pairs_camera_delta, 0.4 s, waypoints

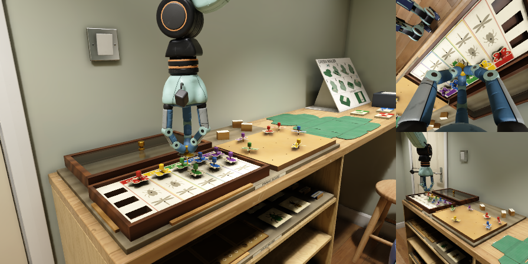R -22 29 575, 4 96 27, -86 -10 50, 5, tips 0 -9 146, 10 6 146, -9 5 146. Base. Camera 291, -3 -96 -27

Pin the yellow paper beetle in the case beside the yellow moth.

position x=-28 y=+25 z=-9 rotation rx=-0.1 ry=+4.3 rz=+1.8 grip=-5 thumb thumb_x=+0 thumb_y=+14 thumb_z=-8 index index_x=-18 index_y=-11 index_z=-12 middle middle_x=+18 middle_y=-10 middle_z=-12 | base forward=+0 left=+0 turn_left=+0.0
